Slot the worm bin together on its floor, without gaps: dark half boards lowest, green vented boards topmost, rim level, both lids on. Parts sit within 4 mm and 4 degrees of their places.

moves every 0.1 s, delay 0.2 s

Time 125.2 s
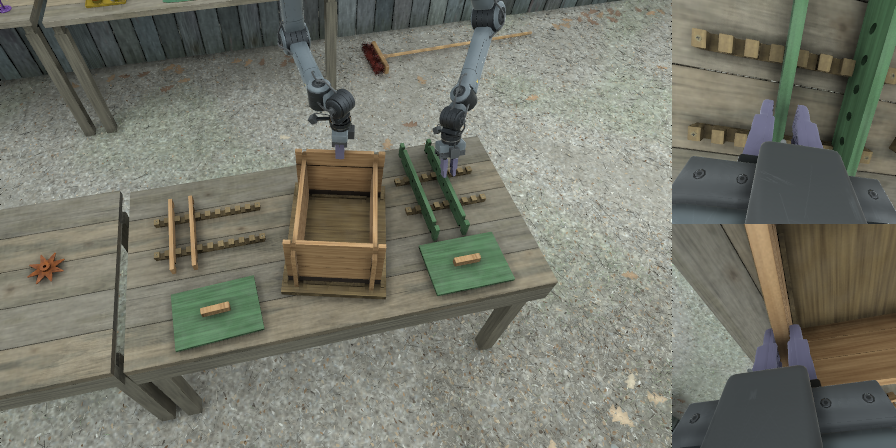C555 R505791522501600499492499400013e468733603 L603824528506594466402500481024e632724616

hold
R500502500500500500510
hold
hold
hold
R499499500 L500501500
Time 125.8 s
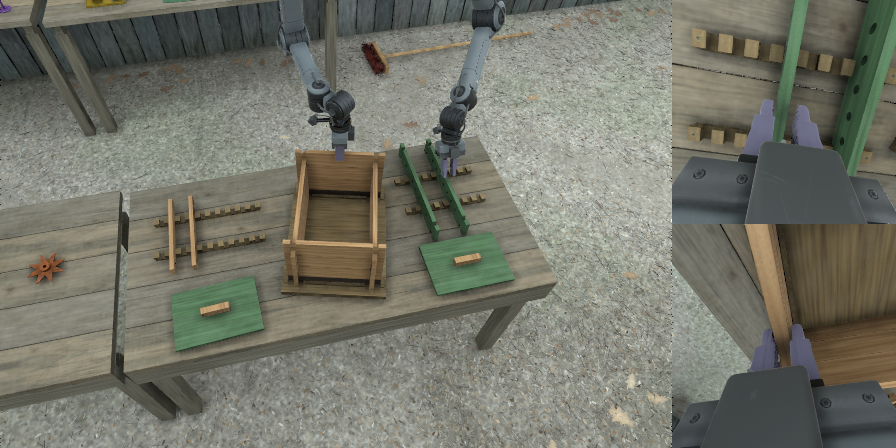C555 R505792522501600500492500400023e468734603 L603825528506594466402500481024e632724616

L500508500500499500500
L500516500
L499519501
L500517500
L501510500
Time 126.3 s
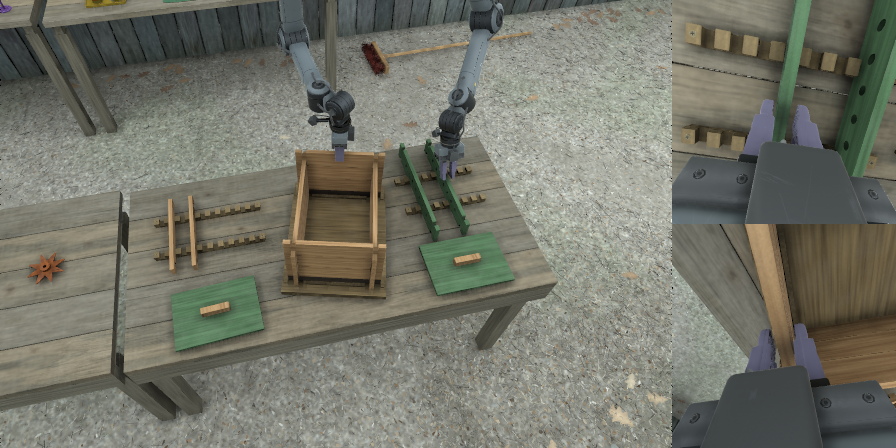C555 R505791522500600500492500400023e468734603 L603830528507594466402500481024e629725614

hold
hold
L500500500501500500476
hold
hold
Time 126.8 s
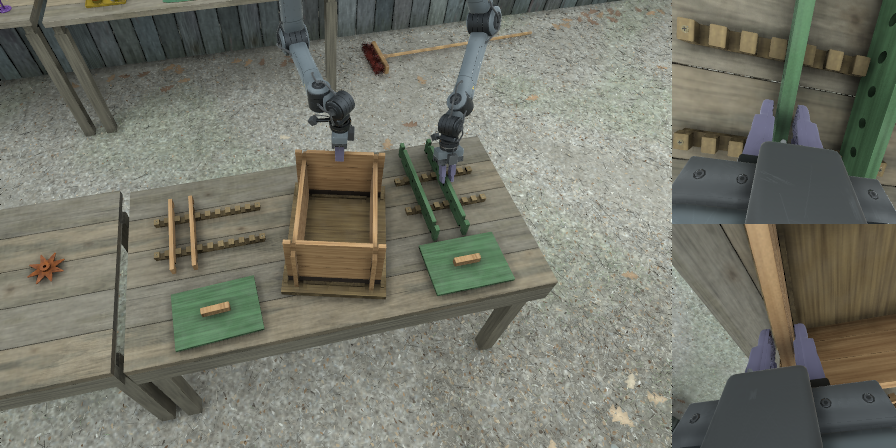C555 R505791522501600500492500400023e468733603 L603833528507594467402500481024e628726613

hold
hold
hold
R500499500 L500498500
R500492500 L500490500
R500484500 L500480500
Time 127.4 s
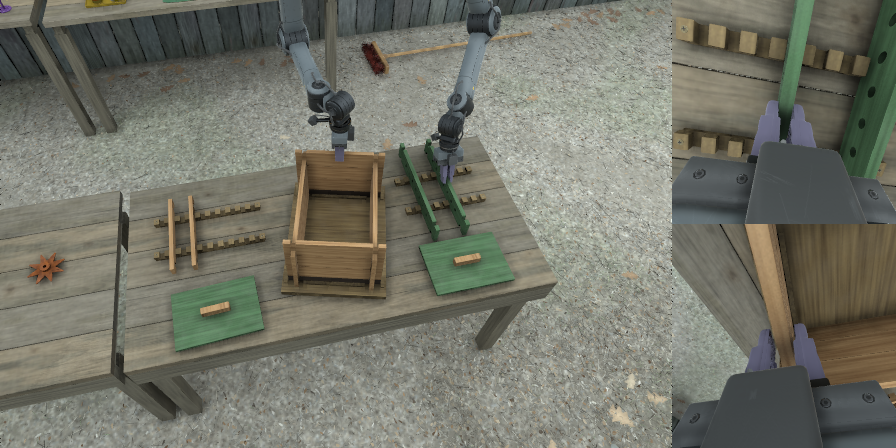C555 R505791522501600500492500400023e468733603 L603833528506594467402500481014e628726613

R500480500 L496472497
R497480499 L490468492499501500500e508495502
R487487497 L481466484499502500500
R479496495 L473465478500503500500
R478502495 L467465475500504500500
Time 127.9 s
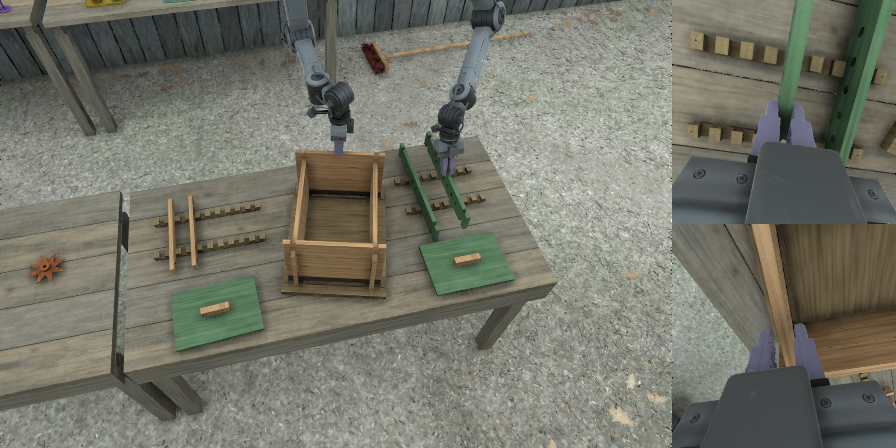C555 R502782522501600500492500400023e474733605 L599818525506594466402500482014e631724615

R483503496 L467467474500504500500
R492503498 L468469475500503500500
L467468474500503500500
R499500500 L466469474500504500500
L466469473499504500500
